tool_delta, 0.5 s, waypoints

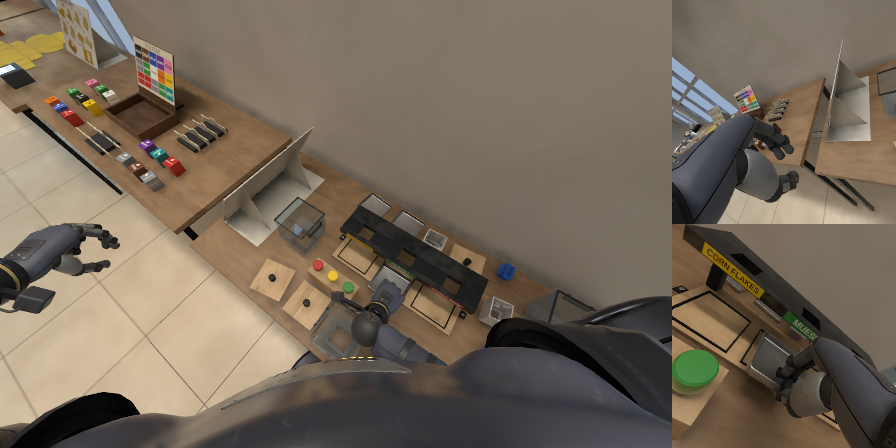R 142 769 213, 12 98 15, 59 -19 79, 0, tips 15 41 123, 23 52 125, 6 53 125, -10 43 56, -22 41 51. L -462 456 210, 0 97 26, -1 26 -97, 22, tips 15 -28 124, 24 -65 125, 7 -65 125, -10 -40 66, -22 -39 59. Base. Camera 1594, 0 85 52, 100 0 0

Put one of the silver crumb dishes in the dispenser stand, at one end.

R591545536500499507500t505533482i495480490m498482488r500500500l501499501 L500499501500500500499t500500500i500500499m501500499r500500500l500500500 B500500501
